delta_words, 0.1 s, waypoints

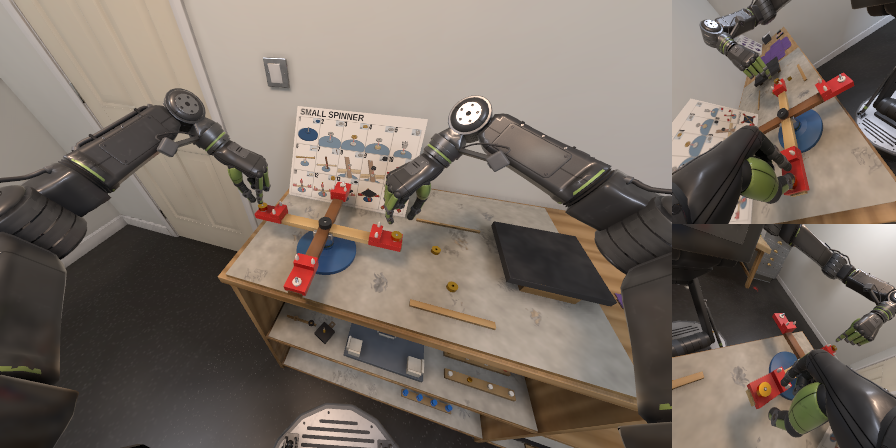R 148 340 379, 0 100 0, -96 0 -28, 20, tips 15 22 125, 15 71 126, 6 43 74, -10 40 66, -21 39 59. L -200 341 450, 0 100 0, -100 0 8, 0, tips 15 -37 124, 17 -56 127, 6 -44 70, -10 -41 62, -22 -40 56. Base. Head 3 44. Camera 511, 0 69 72, 100 0 0

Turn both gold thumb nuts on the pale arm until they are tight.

R left 3 near 5 ccw 9 close 1t500500500i501500500m500501500r500500499l500500499 L left 1 away 2 ccw 17 open 23t500517500i498480500m500500504r500499502l500500502 B500500500 E504500
